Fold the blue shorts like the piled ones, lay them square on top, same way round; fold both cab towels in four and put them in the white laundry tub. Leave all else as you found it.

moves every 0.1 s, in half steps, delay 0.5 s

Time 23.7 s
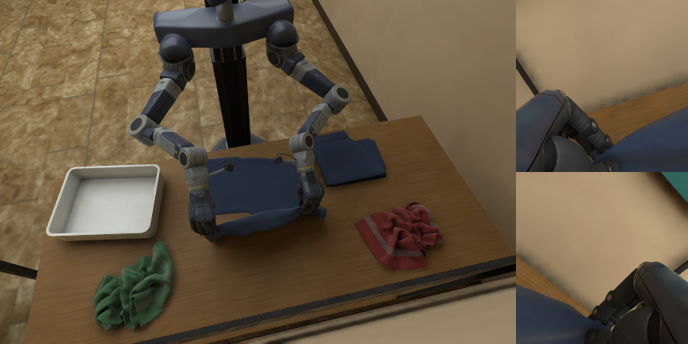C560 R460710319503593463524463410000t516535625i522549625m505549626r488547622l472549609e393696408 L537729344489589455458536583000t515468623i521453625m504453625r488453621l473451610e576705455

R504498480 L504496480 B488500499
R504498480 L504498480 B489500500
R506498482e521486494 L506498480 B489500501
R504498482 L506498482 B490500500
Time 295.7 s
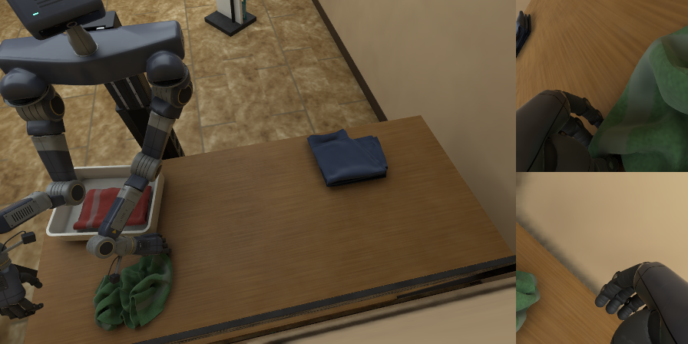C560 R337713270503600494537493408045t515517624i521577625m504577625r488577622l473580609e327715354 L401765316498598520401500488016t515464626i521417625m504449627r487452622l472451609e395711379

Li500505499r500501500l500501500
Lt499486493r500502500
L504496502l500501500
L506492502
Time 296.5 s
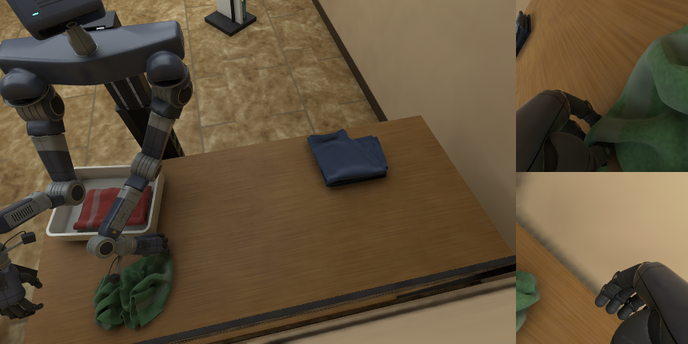C560 R337714270503600494537493408045t515517624i521577625m504577625r488577622l473580609e327715354 L401765316498598520401500488000t520446620i521429624m502451626r487442622l472440609e395711379

hold
L504494500500502500500r500501500
L512486499498506500500t495499500
L518480498496510500500
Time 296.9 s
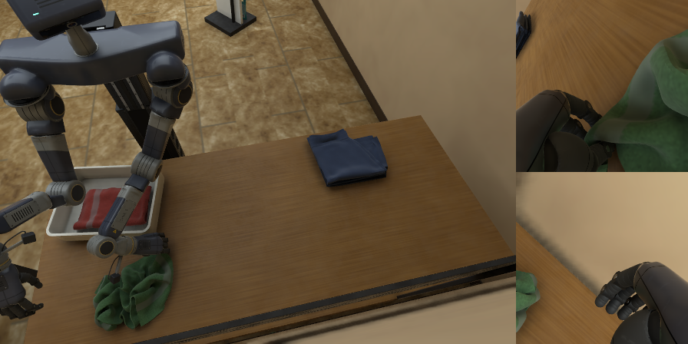C560 R337713270503600494537493408045t515517624i521577625m504577625r488577622l473580609e327715354 L401764316497598520401500488000t521446621i521427625m504450627r487443622l472441609e395711379

L518478500496512500500
L514482499496508500500i500501500
L508490501498504500500
hold
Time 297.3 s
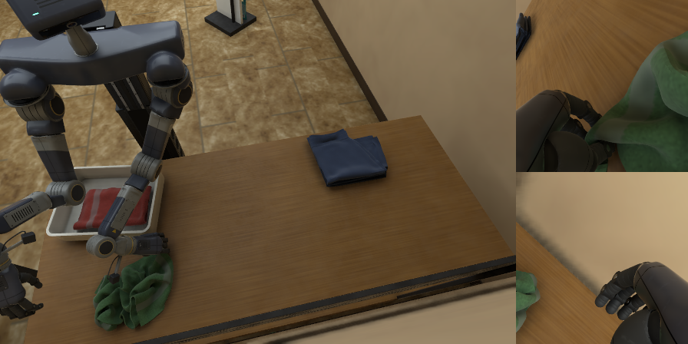C560 R337713270503600494537493408045t515517624i521577625m504577625r488577622l473580609e327715354 L402763316498598520401500489000t521446621i521426625m503450627r487443622l472442609e395711379

hold
R506500501 L514494501496514500500
R508502497 L528488500494526501500
R510502497 L534486503494530501500
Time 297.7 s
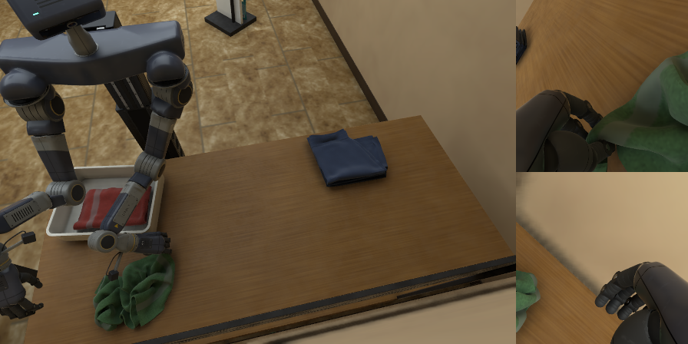C560 R337713270503600494537493408045t515517624i521577625m504577625r488577622l473580609e327715354 L405759315499598518400500496000t521446622i521425625m503450627r487444622l472442609e397714381

R512500497 L534486503494532501500
R512502497 L532488503494532501500t495497498i500503499
R512504497 L530488501494532499500t495495497i500504499m501507496
R526508496 L532486501494530499500t495500500i500501500m501506497
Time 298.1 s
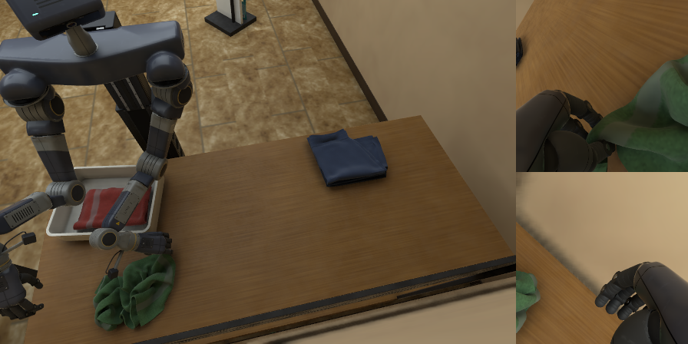C560 R338714270503600494537493407045t515517624i521577625m504577625r488577622l473580609e327715354 L406759315500599516400500501000t521446622i521425625m503450627r487444622l472442609e398716383

R545512494 L532488503496530502500
R551516492502500502500 L530492501496530502500
R553518492 L528494496496528502500
R551516492 L529494494498528502500
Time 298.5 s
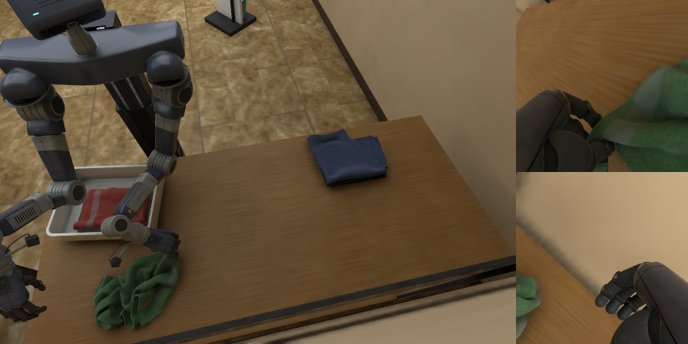C560 R340715268503600494537493407045t515517624i521577625m504577625r488577622l473580609e328714353 L414755314502599511404499528000t521445621i521426625m503451627r487444622l472442609e403723390

R551516492502500500500 L527494492498528500500
R551516494 L527496492496528502500
R549516494 L529496494498530502500
R551516492500500500500 L529494494498530502500
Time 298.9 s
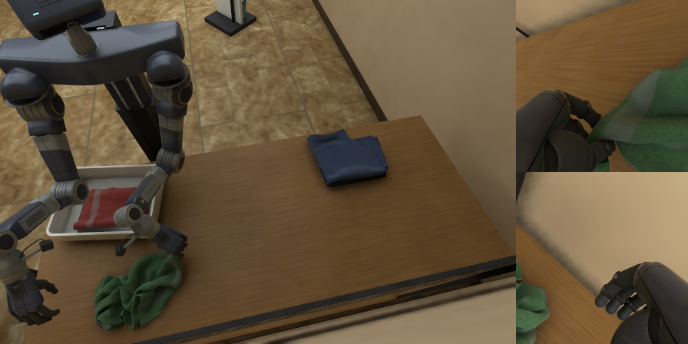C560 R349718266502600495538494407045t515517624i521577625m504577625r488577622l473580609e331714354 L421753314504600507413500550000t522446622i521425625m503452626r487444622l472442609e409727396

R551516492 L527496494496528502500
R556522497502500500500 L527496494496528502500
R562528501 L526496496498528502500
R564530503502500502500 L522496496498528502500
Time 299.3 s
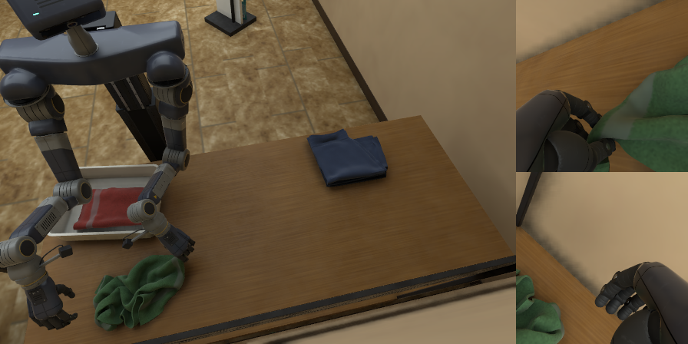C560 R361722264502600496538496407045t515517624i521577625m504577625r488577622l473580609e335713353 L427752311504600505426500568000t522445622i521425625m503452626r487444622l472442609e414729400

R566532504 L518500496498530502500
R566532504500500500500 L514500495500532502500
R564532505500500500500 L514500495500532502500
R564530503502500500500 L515498493498530502500
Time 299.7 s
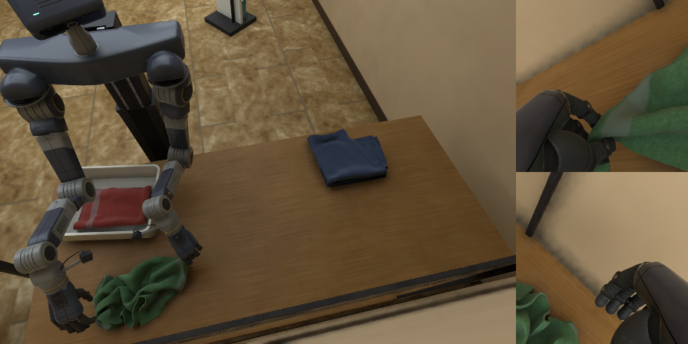C560 R373727262501600498538497407045t515517624i521577625m504577625r488577622l473580609e339712353 L433752310503600502443500582000t522445621i521425625m504453626r487444622l472442609e417731403

R562532503 L514500495498530502500
R552536504 L514500495500532502500
R538536505 L512500495500530502500
R518522504 L506498499498518502500
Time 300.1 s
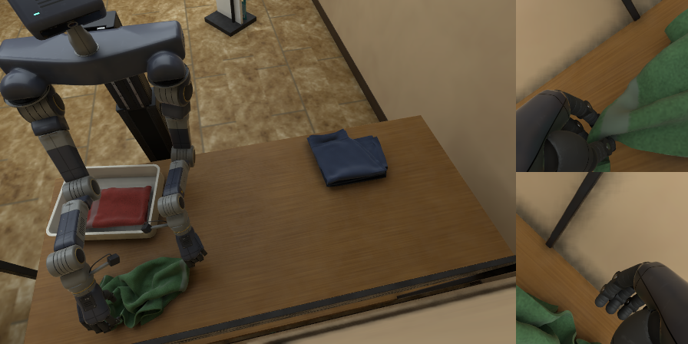C560 R386734263500600499538499407045t515517624i521577625m504577625r488577622l473580609e344710353 L437752308502600501462500592000t522445621i521425625m504453626r487444622l472442609e420731404

hold
R498498504
hold
hold
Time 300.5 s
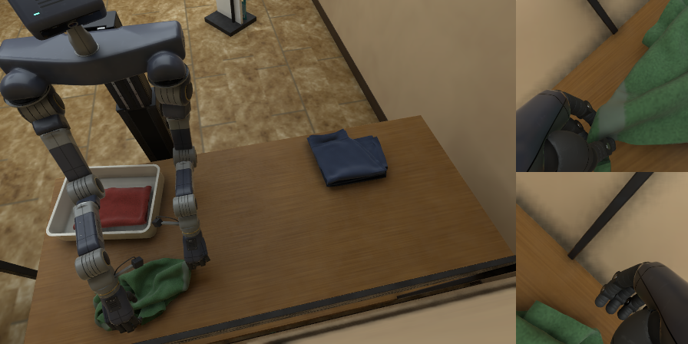C560 R400742263500600500538500407045t515517624i521577625m504577625r488577622l473580609e350707353 L440752307501600500485500599000t522445621i521425625m504453626r487444622l472442609e421731402

hold
hold
L496500502
hold
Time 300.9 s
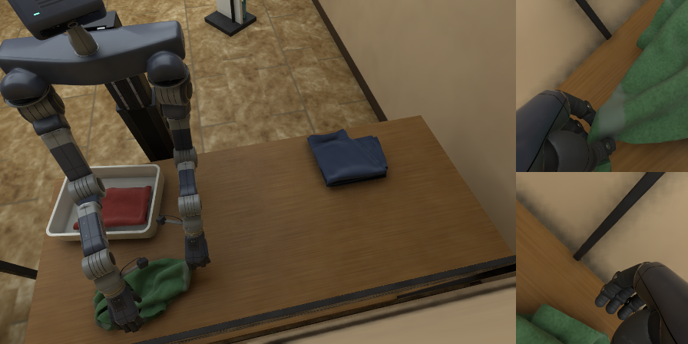C560 R402745263500600500538500407045t515517624i521577625m504577625r488577622l473580609e351707353 L441752306500600499493501600000t522445621i521425625m504453626r487444622l472442609e422731401

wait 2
R500494502 L500496502
R498486502e504484498 L500486502e495484494
R498472502e502468498 L500472502e495470494
R500460504e500458498 L498460502500500500500e499460494
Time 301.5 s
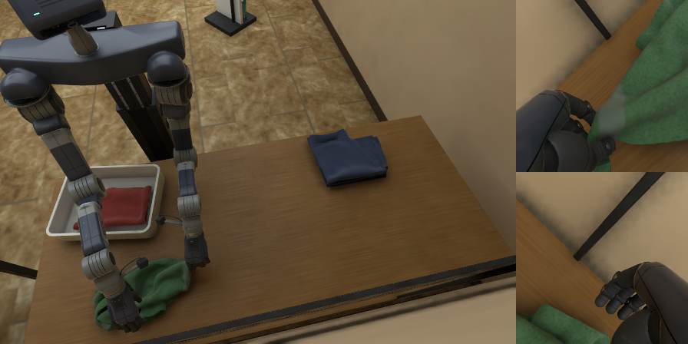C560 R402745263500600500538500407045t515517624i521577625m504577625r488577622l473580609e351707353 L440752306500600499493501600000t522445621i521425625m504453626r487444622l472442609e422731401

R498452504e502454496 L500452502e501456492
R498446502e502452496 L500446502e501456490
R498452502e502454496 L500452502e501458492
R498458502e500456496 L500458502e500458496
R500460502e500456496 L498460502e500458496
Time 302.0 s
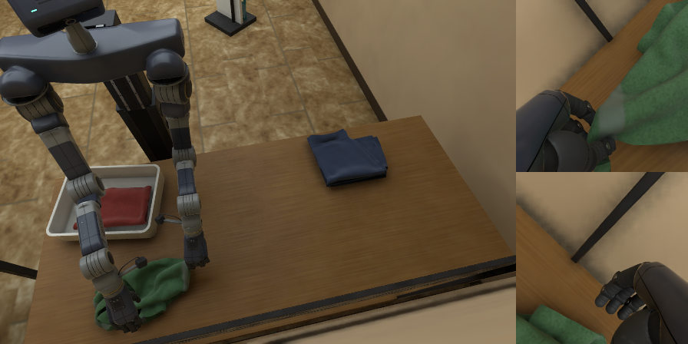C560 R402741263500600500538500407045t515517624i521577625m504577625r488577622l473580609e351704353 L441749306500600500493500600000t522445621i521425625m504453626r487444622l472442609e421728401

R500460502e502456496 L498460502e500460496
R498460502e502458498 L498460502e500460496
R498458502e500456498 L500458502e500460496
R498458504e500456496 L500458502e500458496
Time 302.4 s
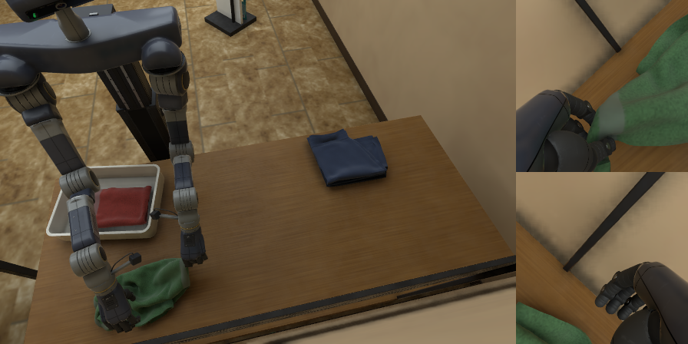C560 R402732263500600500538500407045t515517624i521577625m504577625r488577622l473580609e351694353 L441739306500600500493500600000t522445621i521425625m504453626r487444622l472442609e421718400

R498458504e500456498 L498460502e500458498
R500458502e502454496 L498460502e500458498
R500464502e502456498 L498464504e500460498
R498474502e500462498 L500474504e500464500
